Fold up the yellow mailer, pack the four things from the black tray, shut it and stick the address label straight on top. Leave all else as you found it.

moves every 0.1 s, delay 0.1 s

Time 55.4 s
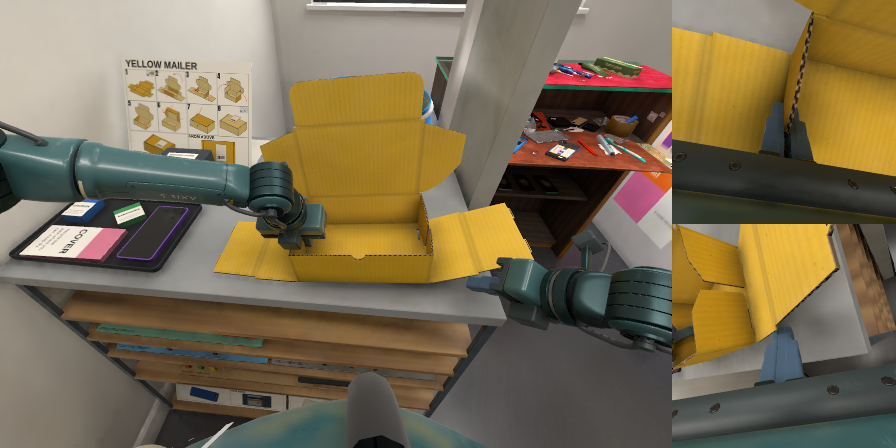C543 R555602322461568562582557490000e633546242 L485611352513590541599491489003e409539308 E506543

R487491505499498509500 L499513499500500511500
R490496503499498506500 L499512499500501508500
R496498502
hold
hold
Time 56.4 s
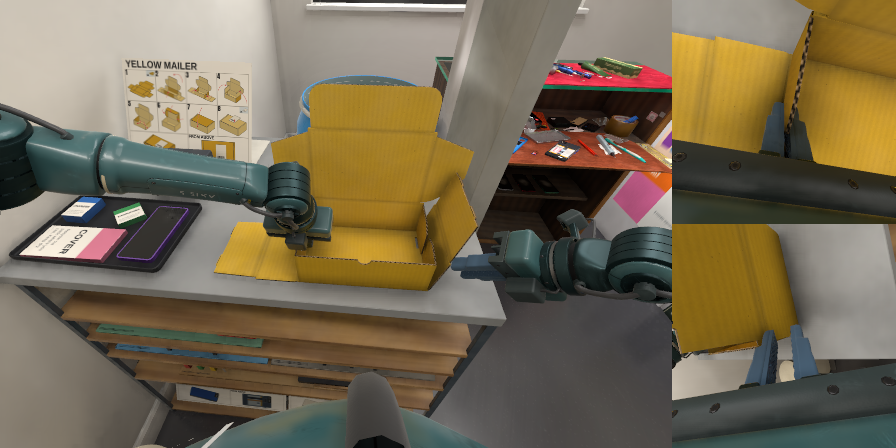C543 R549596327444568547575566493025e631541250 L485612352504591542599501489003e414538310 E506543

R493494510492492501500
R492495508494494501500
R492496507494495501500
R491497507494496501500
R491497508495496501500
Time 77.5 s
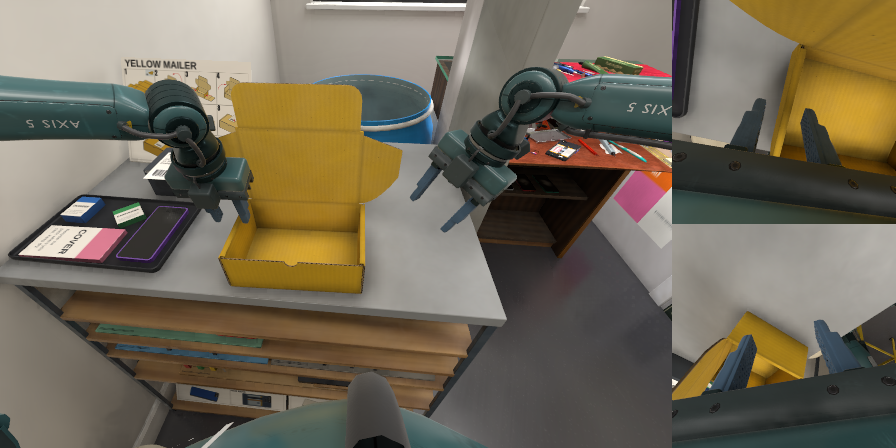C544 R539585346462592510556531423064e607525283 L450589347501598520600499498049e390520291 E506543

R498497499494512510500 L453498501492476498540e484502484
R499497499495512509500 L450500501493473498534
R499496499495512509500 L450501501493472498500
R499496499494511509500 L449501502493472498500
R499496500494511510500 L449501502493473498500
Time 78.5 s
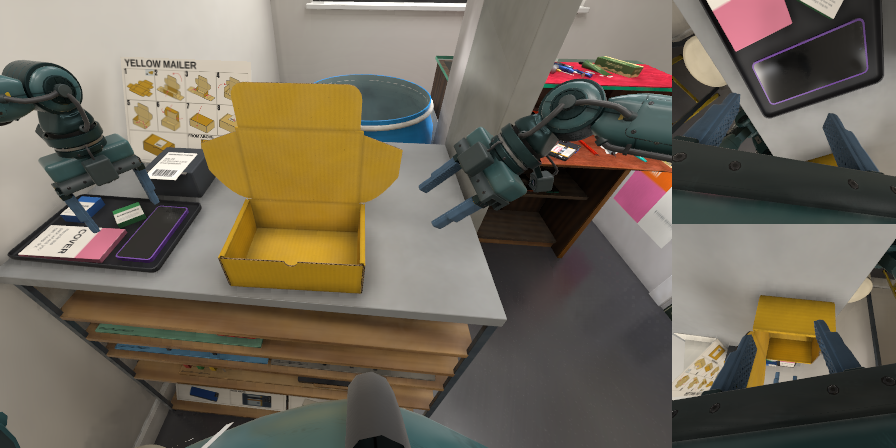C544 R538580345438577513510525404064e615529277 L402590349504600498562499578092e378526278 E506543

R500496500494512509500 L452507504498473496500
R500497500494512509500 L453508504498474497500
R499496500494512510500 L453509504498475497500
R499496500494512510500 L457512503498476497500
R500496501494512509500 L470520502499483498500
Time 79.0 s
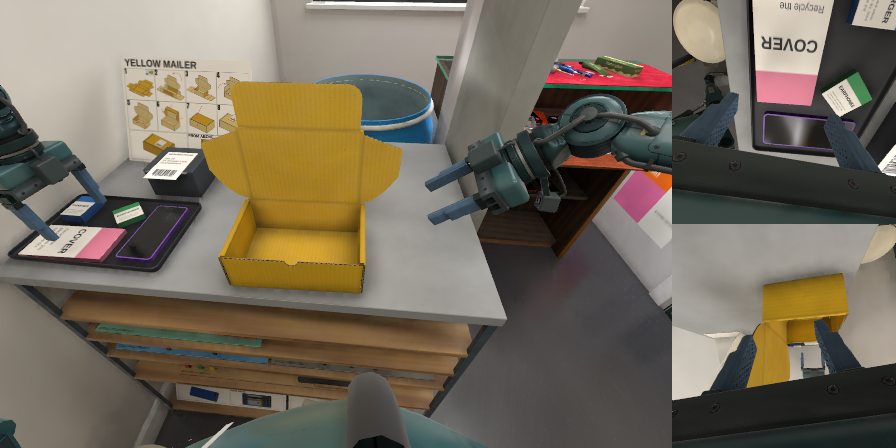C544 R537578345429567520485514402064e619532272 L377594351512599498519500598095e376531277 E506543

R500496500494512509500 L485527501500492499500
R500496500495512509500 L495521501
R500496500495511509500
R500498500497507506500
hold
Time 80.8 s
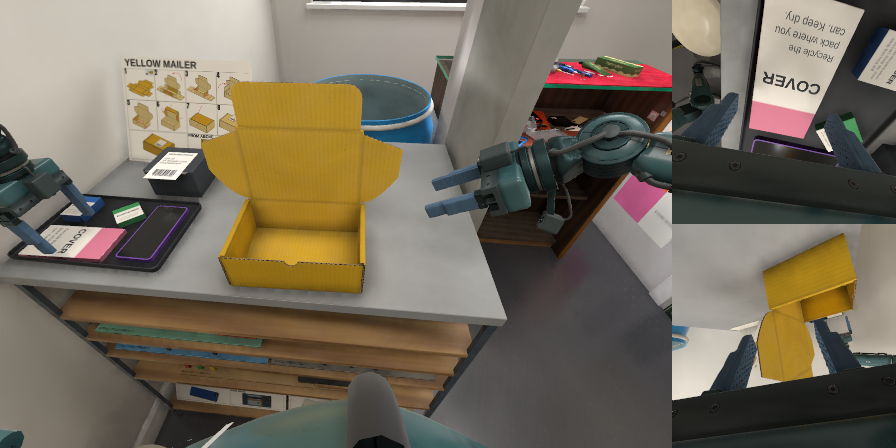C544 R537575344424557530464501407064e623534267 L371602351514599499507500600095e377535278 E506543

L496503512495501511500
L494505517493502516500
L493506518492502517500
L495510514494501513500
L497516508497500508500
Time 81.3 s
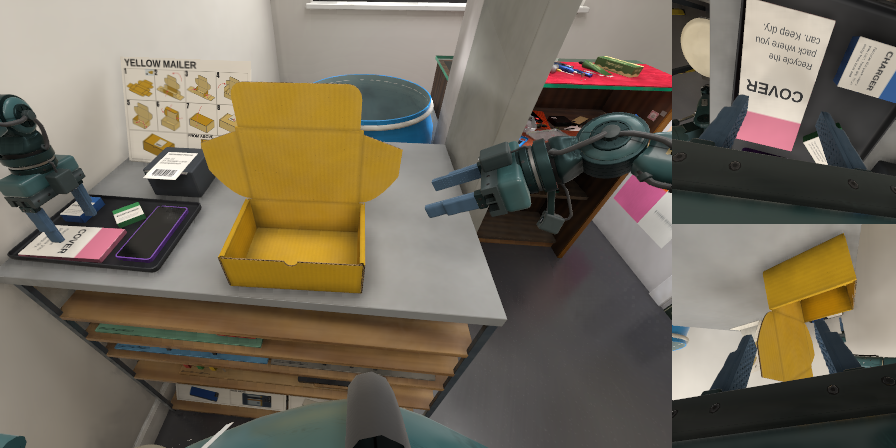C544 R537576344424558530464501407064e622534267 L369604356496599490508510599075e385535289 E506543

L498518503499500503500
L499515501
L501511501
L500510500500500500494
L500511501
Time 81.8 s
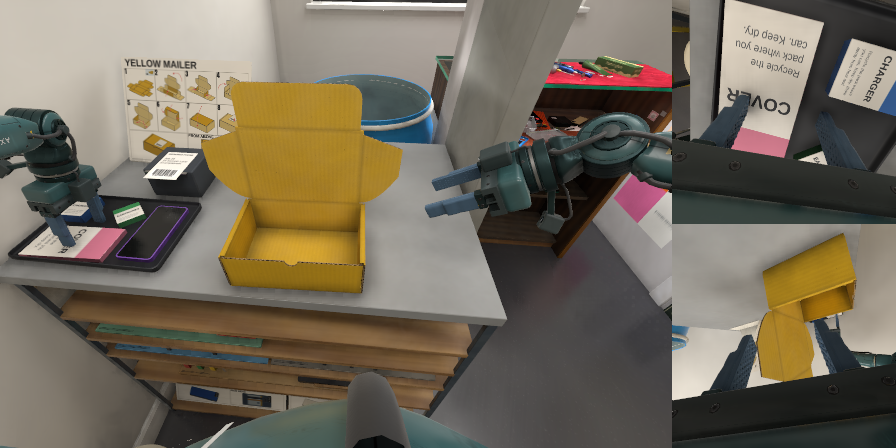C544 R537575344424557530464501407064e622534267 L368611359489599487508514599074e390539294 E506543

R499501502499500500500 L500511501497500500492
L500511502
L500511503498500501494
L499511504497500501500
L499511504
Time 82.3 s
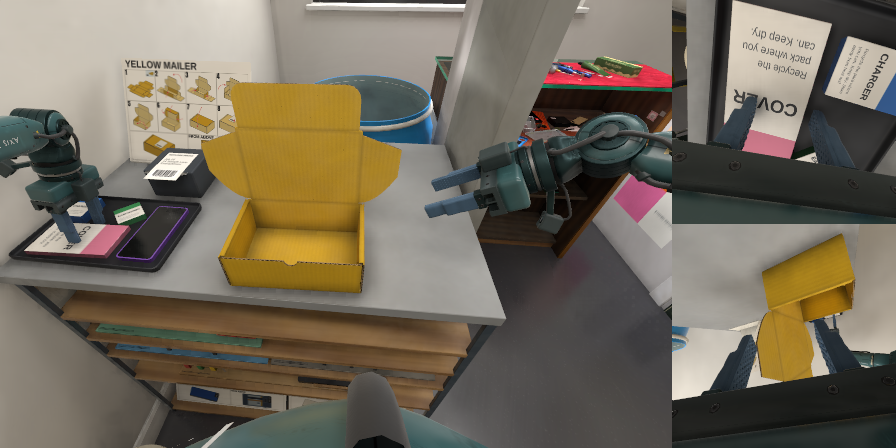C543 R537576345424557530464500407064e622534268 L368611360489598486507515599057e392540297 E506543

L499511504498500500500
hold
hold
hold
hold
hold
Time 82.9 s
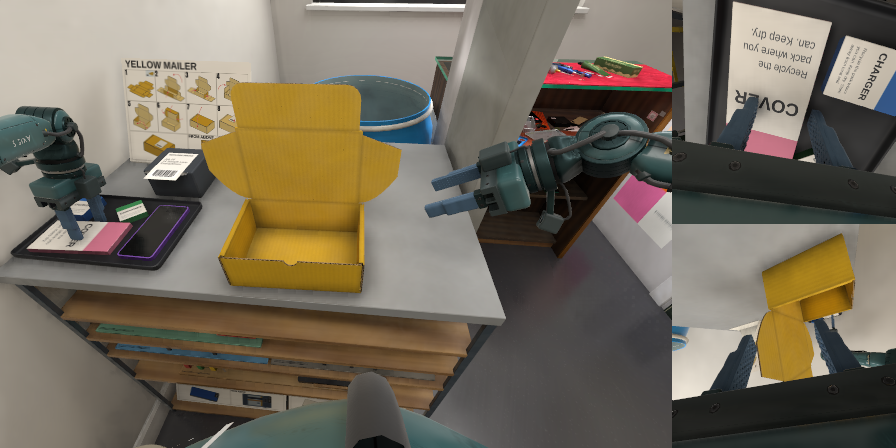C543 R537575345424557530464500407064e622534268 L368611362489598484507517598055e396543300 E506543

R498502503
hold
hold
hold
R498501502 L499499498499500500540
L499488497501500498540
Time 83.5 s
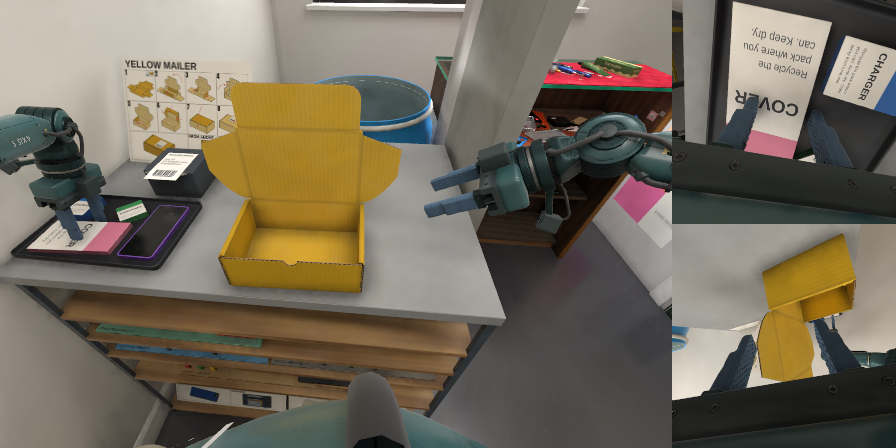C543 R537576345424557530464500407064e622534268 L368611362489598484507517598056e396543300 E506543

L499482493505500494539
L500481489508499491500
L500487487510499490500
L500491489509499490500
L500494493506500493500
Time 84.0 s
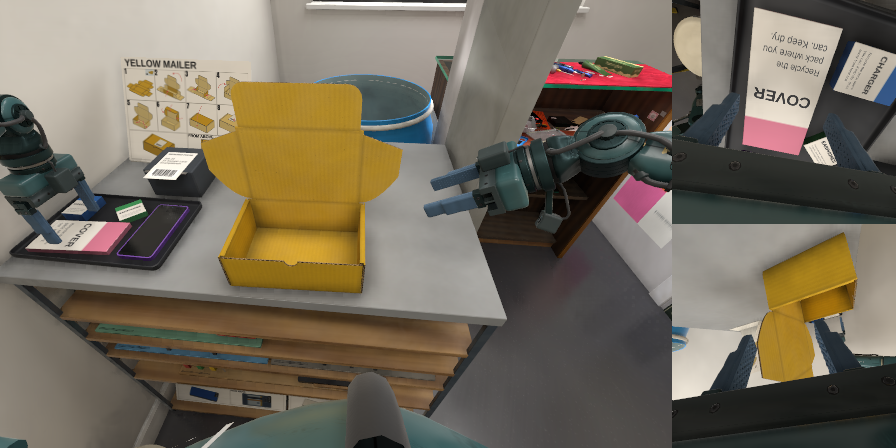C544 R537576345424558530464500407064e622534267 L368604357501600496508504600096e384535288 E506543

hold
hold
hold
hold
hold
L500511501500498500497
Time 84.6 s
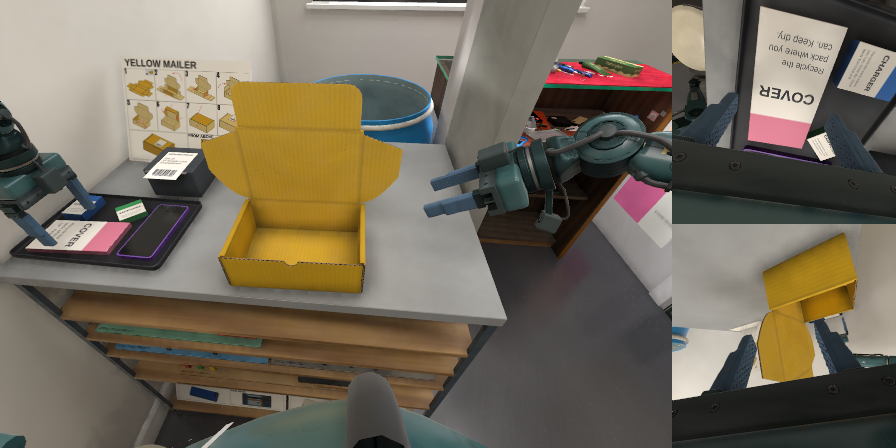C544 R537576345424558530464500407064e622534268 L368602355505600500508500600096e380535283 E506543

L499520502500497500500
L499520502
L500514501
L501511500
L500509500
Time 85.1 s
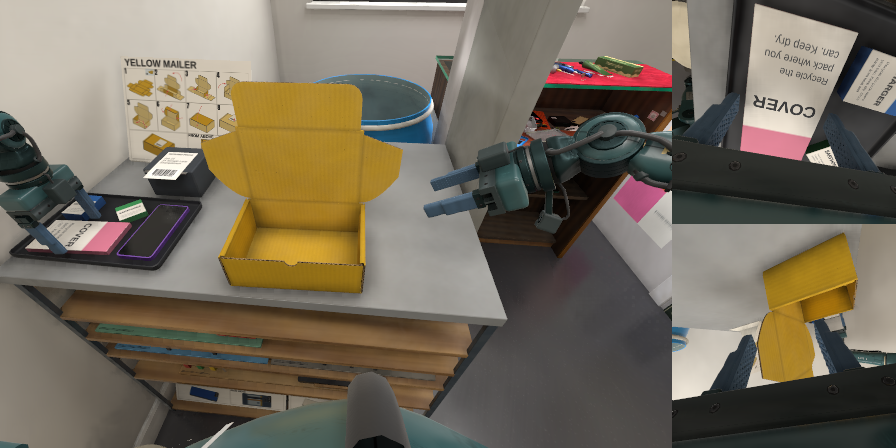C544 R537576345424558530464500407064e622534268 L368610356505600499505500600093e381538285 E506543

L500506500
L500502500
hold
L500500500500500500484
hold
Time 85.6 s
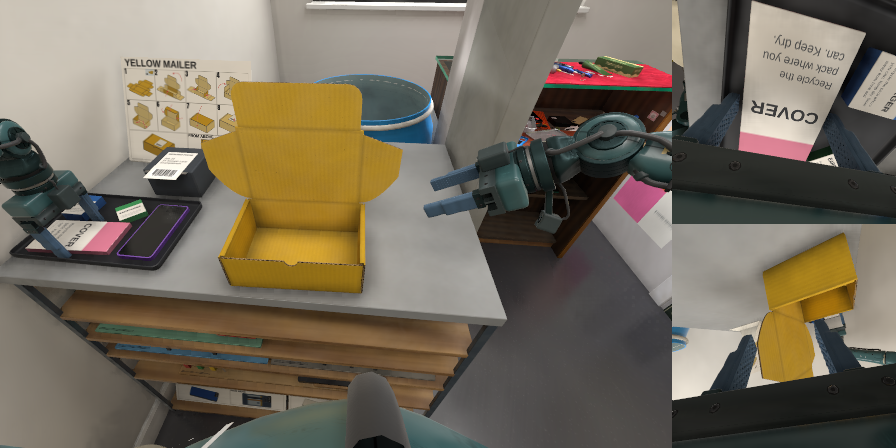C544 R537576345424558530464500407064e622534268 L368612356505600500505500600093e381539285 E506543

hold
hold
hold
hold
L500486500500500500492
L503473499
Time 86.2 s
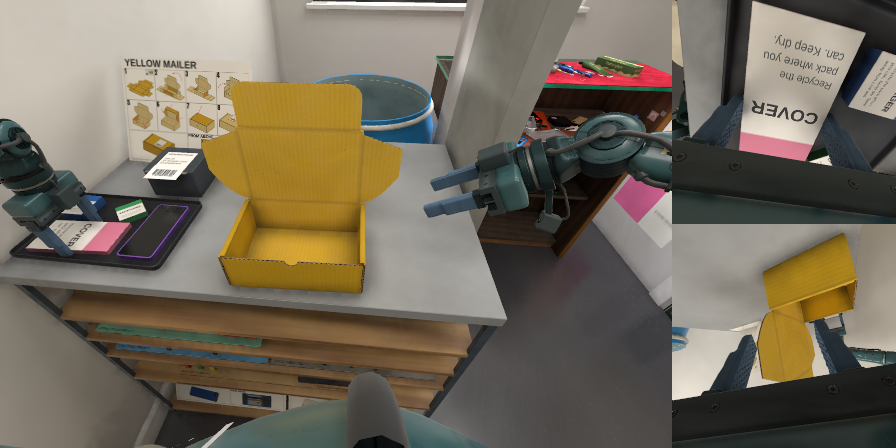C544 R537576345424558530464500407064e622534267 L368611356505600499506500600082e381538284 E506543

L512470497
L523477493
L536482489
L545485487
L550486486
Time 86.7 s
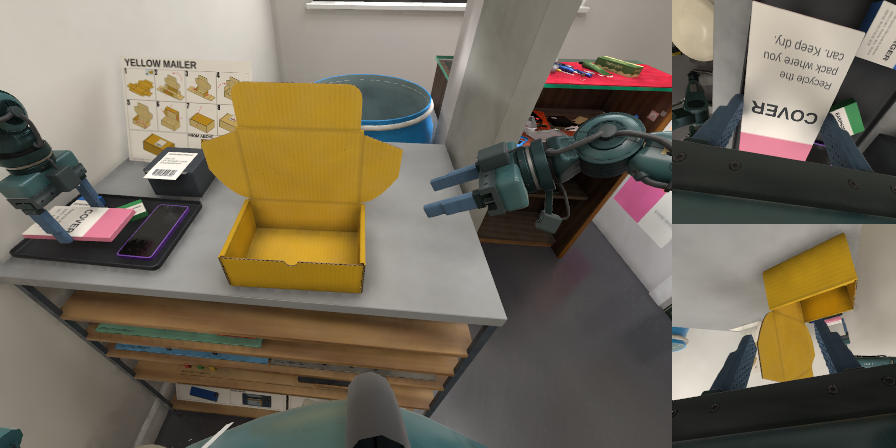C544 R537576345424558530464500407064e622534268 L379599353505600500506500600082e377534279 E506543

L551486485
L550487485
L551486485e500492498
L551486485e503490503
L551486485e505490506
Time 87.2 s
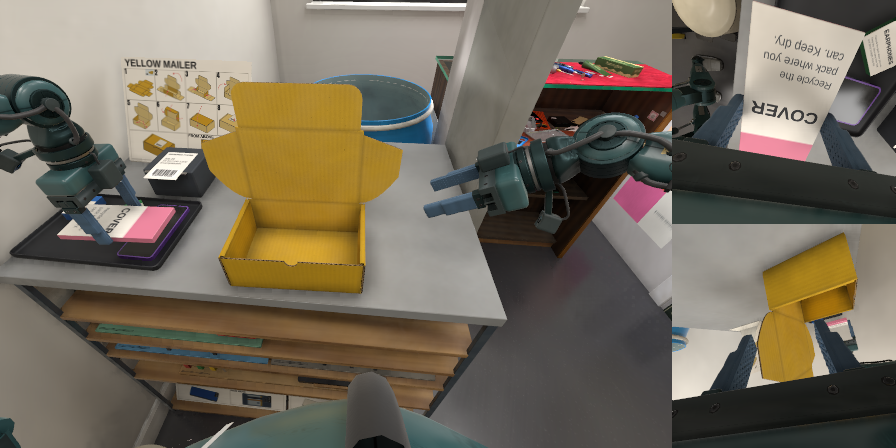C544 R537576345424558530464500407064e622534268 L405592345505600500505499600082e375531274 E506543

R500500500 L551488486
L550488488
L551490491
L552493495
L553497498e524487526
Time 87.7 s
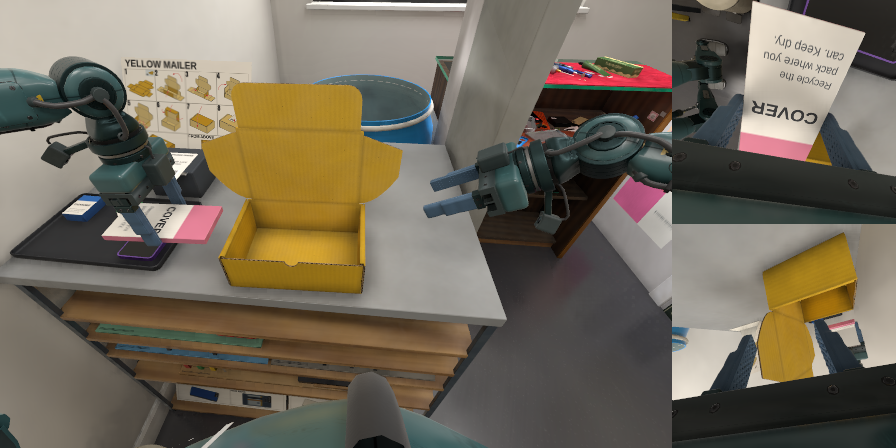C544 R537576345424558530464500407064e622534268 L431586339505600500505500600082e379526280 E506543

L554499501e528486528
L553500503
L554501503
L554501503
L553500503
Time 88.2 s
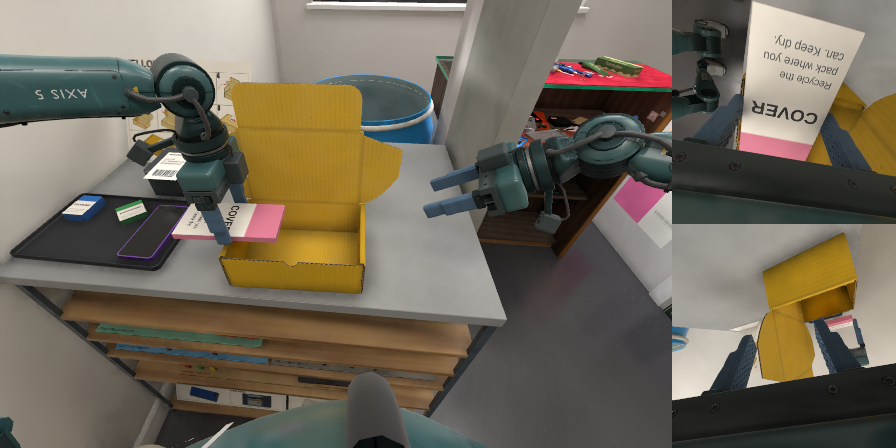C544 R537576345424558530464500407064e622534268 L459586339505600499506500600082e394521294 E506543

L551501504e540494523
L547505504e539496520
L535514503
L522525502500501500500
L509534502
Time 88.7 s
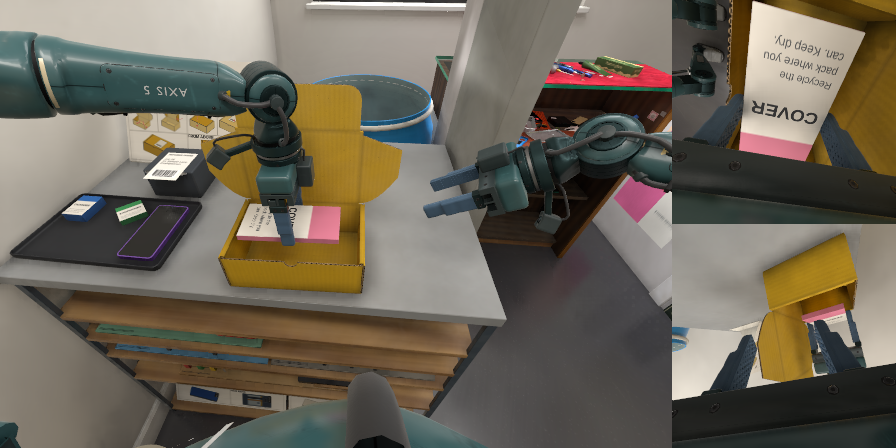C544 R537576345424558530464500407064e622534268 L483592341505600499506501600082e415521307 E506543

L502539503
L500540502
L499539502501500500500
L499529501
L499518501500500500510
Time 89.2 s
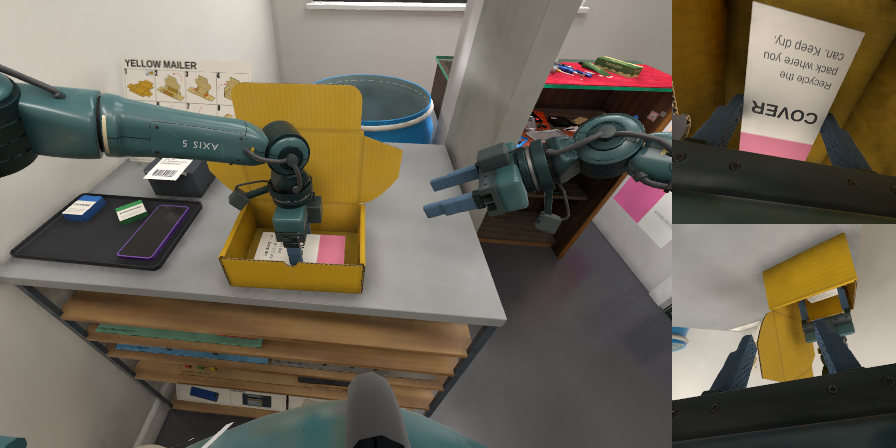C544 R537576345424558530464500407064e622534268 L484610342505600499506500600082e417529310 E506543

L500508500500500500500
hold
hold
L500497500
L500478500e498486497
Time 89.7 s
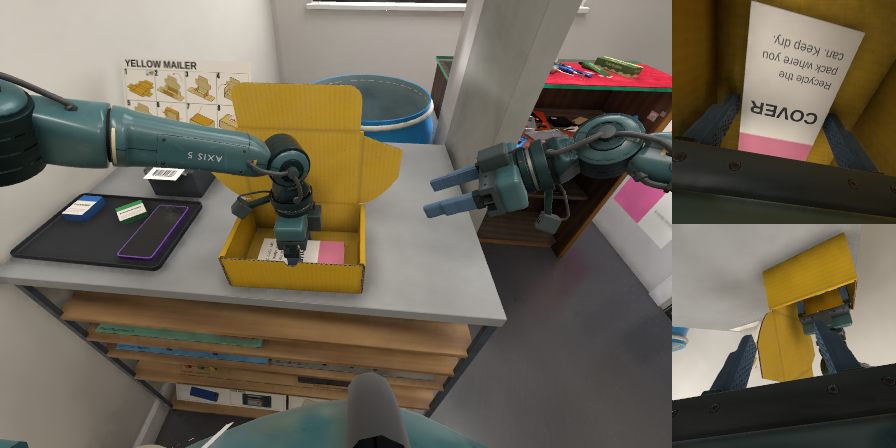C544 R537576345424558530464500407064e622534268 L484613342505600500506500600092e418531310 E506543

L500456500
L499446500500499500500
L495450499500498500500
L484465498500493499500
L470480497500487499500
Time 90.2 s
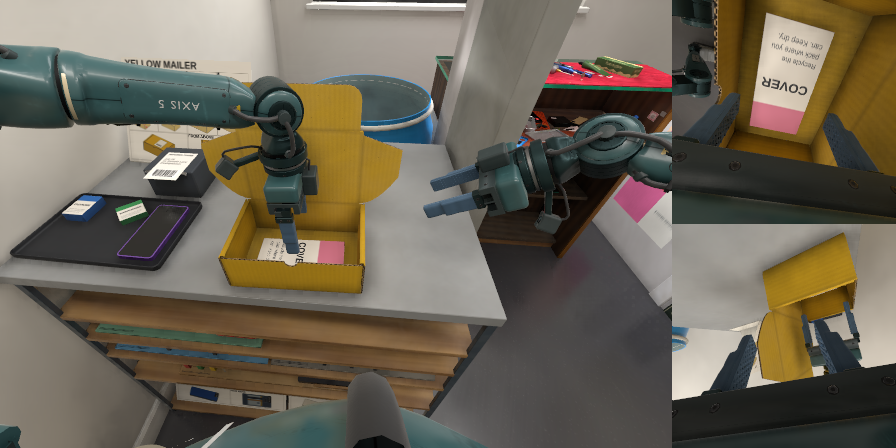C544 R537576345424558530464500407064e622534268 L482591342505600500504499600092e415522307 E506543

L459492497501483498500
L455498497501481498500e462498477
L454500496501481498500
L453501496501480499500
L453501496501481499500
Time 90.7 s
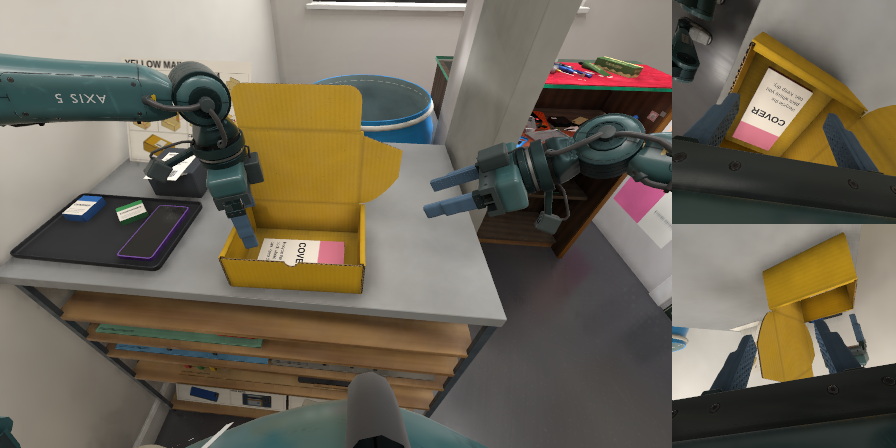C544 R537576345424558530464500407064e622534268 L460588340508600504473498596092e397520296 E506543

L453500496501481499500
L453500496501481499500
L456501496501482499500
L472500497501488499500e485503480
L490500499e496498493
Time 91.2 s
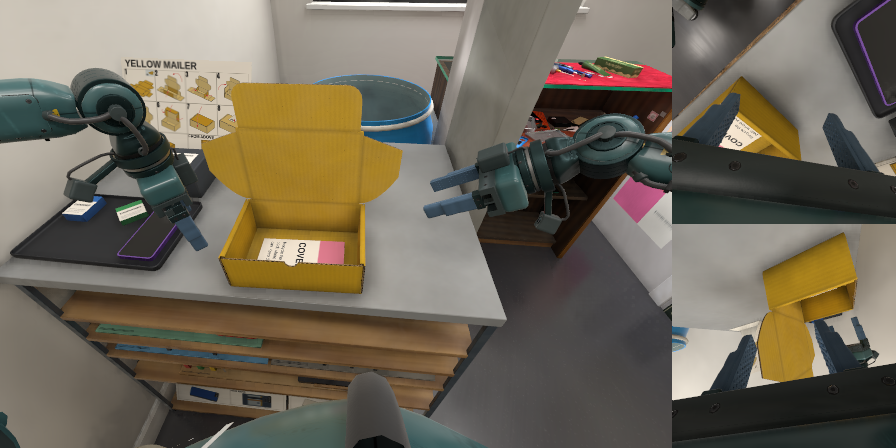C544 R537576345424558530464500407064e622534268 L437588338509599509443497582092e380525281 E506543

Le500500500
hold
hold
L490502507500492500492
L481504514501485499500
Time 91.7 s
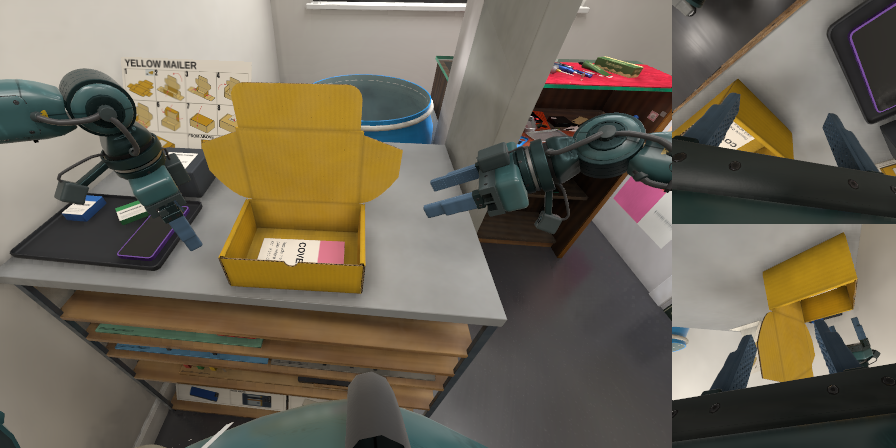C544 R537576345424558530464500407064e622534268 L436588338508599510441497581092e379525279 E506543

L475505518501481498500
L475505518502481498500
L476505518502481499500
L476506518501481499500
L476505518501481499500e500499500
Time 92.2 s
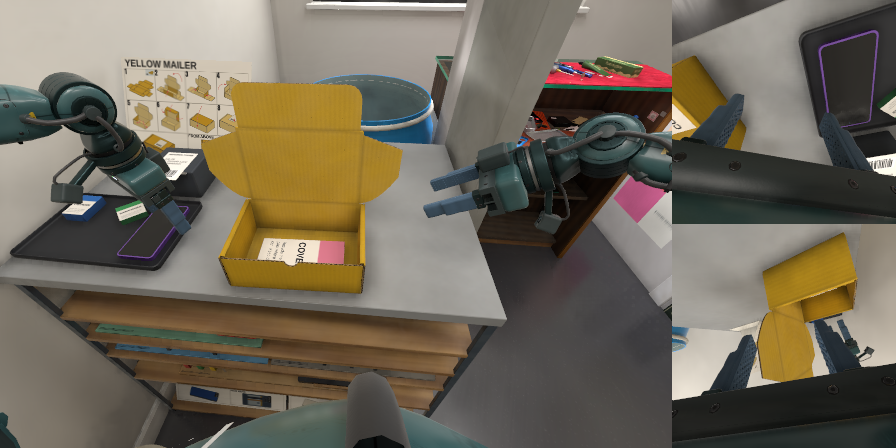C544 R537576345424558530464500407064e622534268 L423591348507599515417497556084e377527277 E506543

L476505518502481499500
L476504518502481499500
L476506517502482499500
L475508518502481499500
L477512517501482499500
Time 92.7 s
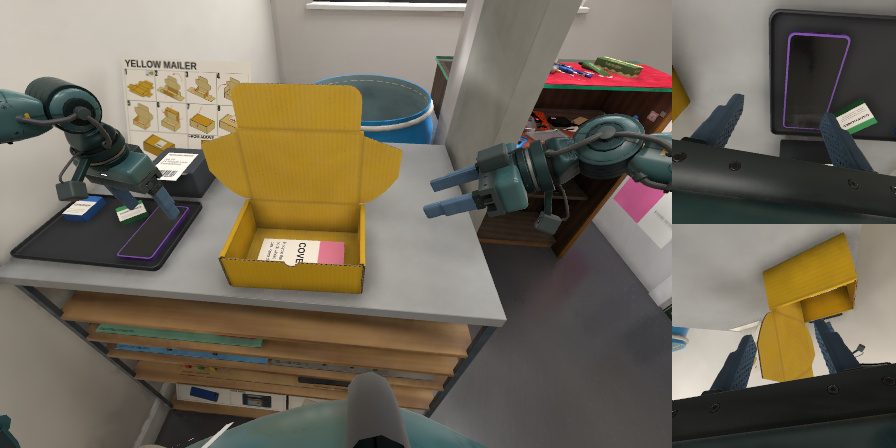C544 R537576345424558530464500407064e622534268 L411594357504598519403499526084e378528278 E506543

L484519512501488499500
L492525506501494500500
L496519502
hold
L500500500500500500500
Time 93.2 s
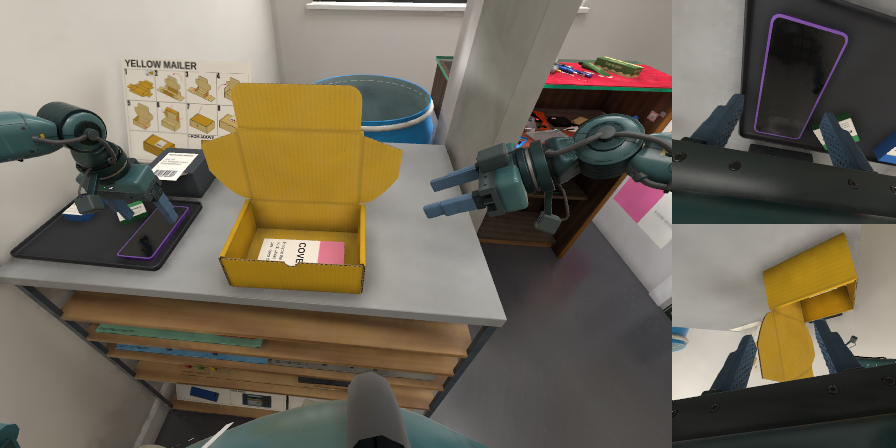C544 R537576345424558530464500407064e622534268 L405603361502598521401500510084e379531281 E506543

hold
L500501500500500500503
L499506499
L498511497500501500500
L498514497
L498514497500501500500
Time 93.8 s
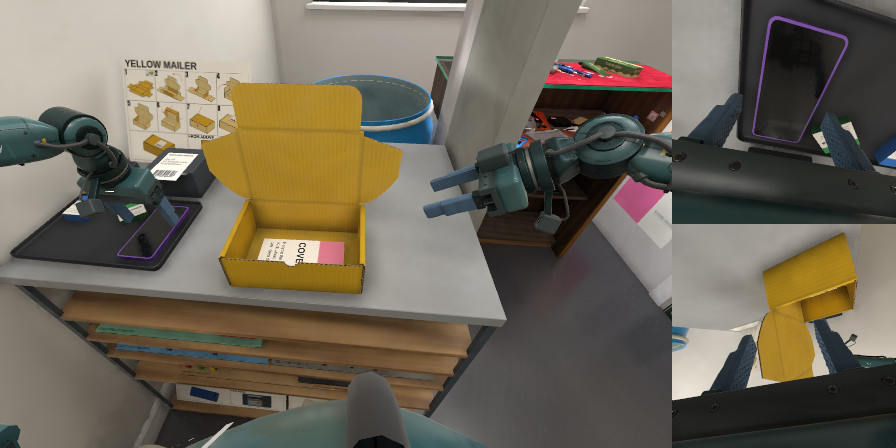C544 R537576345424558530464500407064e622534268 L404606361502598521401500511087e379532281 E506543

L498512499
L499510499
L500508500
L500507500
L500505500
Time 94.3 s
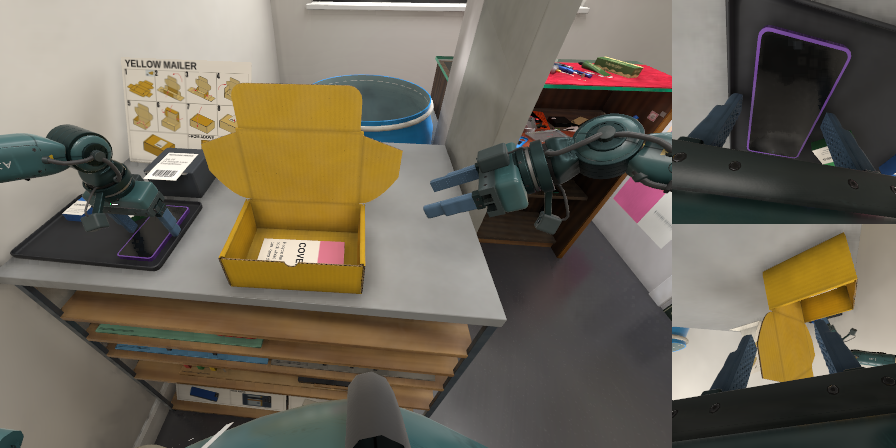C544 R537576345424558530464500407064e622534268 L404611360502598520401500511087e379534281 E506543

hold
hold
L500500500500500500480
hold
hold
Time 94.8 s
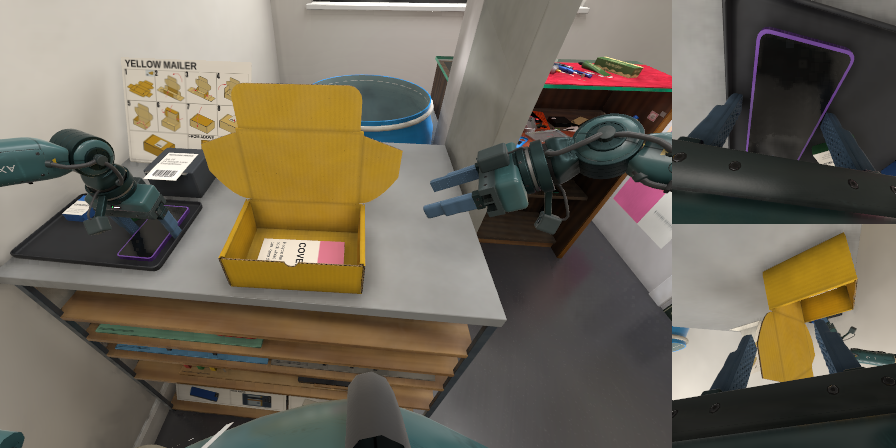C544 R537576345424558530464500407064e622534268 L404612360502598521401500511082e379534281 E506543

hold
hold
hold
hold
L500500500500500500490
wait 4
L500487500
L501475499500501500500
L506469497500505499500
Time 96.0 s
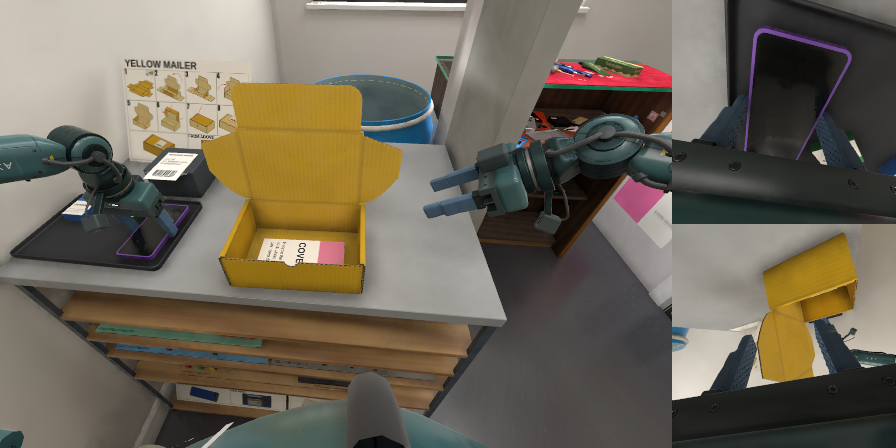C544 R537576345424558530464500407064e622534267 L404609360502598521401500511074e379534281 E506543

L511474492500509500500
L516479488500513500500
L520482484500517500500
L522483482500519499500
L522484482500519499500
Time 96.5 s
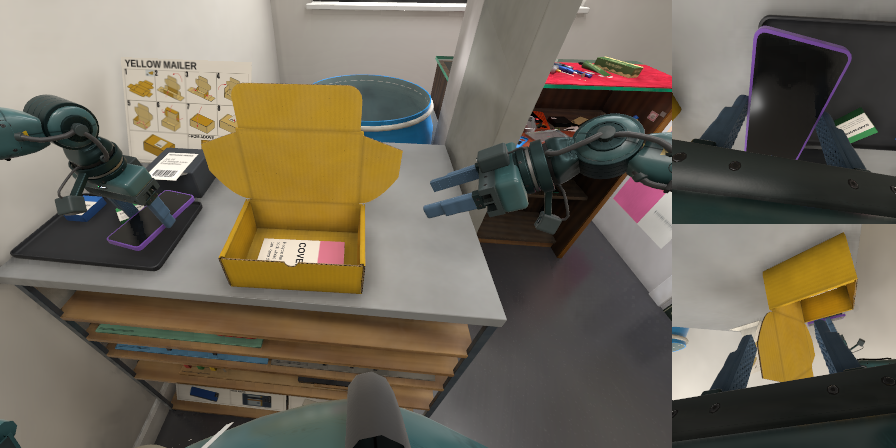C544 R537576345424558530464500407064e622534268 L411597354506598520405500533074e376531276 E506543

L523485481500519500500
L522486482500518500500
L519488485500516500500
L516490489499513499500
L514492491499511499500
